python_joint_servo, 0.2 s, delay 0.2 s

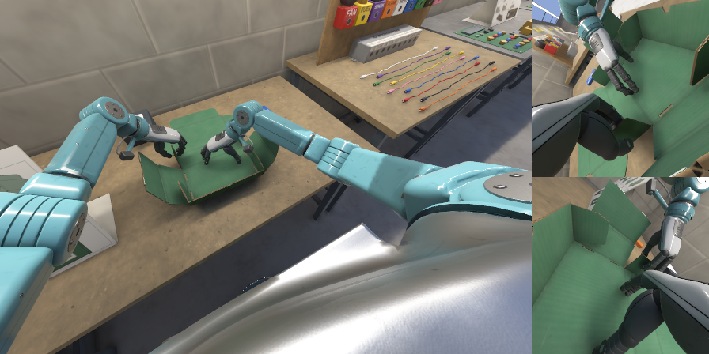R joints 55 19 -44 73 62 -64 -34, 587 -86 15, 3 2 -100, 47 88 3, 96, tips 15 -12 122, 22 106 124, 4 106 126. L joints 77 -2 -40 29 60 -68 -73, 666 57 54, 19 14 -97, -12 99 12, 17, tips 15 -31 124, 21 -62 125, 4 -65 125. Torso joints 260. Base. Head -28 56. Camera 147 -33 522, 50 -26 -83, -47 -88 0
right.servo_j([0.959, 0.337, -0.764, 1.267, 1.080, -1.123, -0.589])
right.gripper.move(0.096)
right.move_thumb(0.015, -0.012, 0.122)
right.move_index(0.022, 0.106, 0.124)
right.move_middle(0.004, 0.106, 0.126)
left.servo_j([1.339, -0.032, -0.703, 0.501, 1.045, -1.189, -1.267])
left.gripper.move(0.017)
left.move_thumb(0.015, -0.031, 0.124)
left.move_index(0.021, -0.062, 0.125)
left.move_middle(0.004, -0.065, 0.125)
torso.move(0.260)
base.move(0.000, 0.000, 0.000)
head.move(-0.488, 0.978)

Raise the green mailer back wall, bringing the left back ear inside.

right.servo_j([0.952, 0.328, -0.777, 1.225, 1.077, -1.123, -0.607])
right.gripper.move(0.089)
right.move_thumb(0.015, -0.007, 0.123)
right.move_index(0.022, 0.107, 0.124)
right.move_middle(0.005, 0.095, 0.127)
left.servo_j([1.355, -0.046, -0.700, 0.459, 1.049, -1.181, -1.286])
left.gripper.move(0.014)
left.move_thumb(0.015, -0.035, 0.124)
left.move_index(0.021, -0.060, 0.125)
left.move_middle(0.004, -0.064, 0.125)
torso.move(0.259)
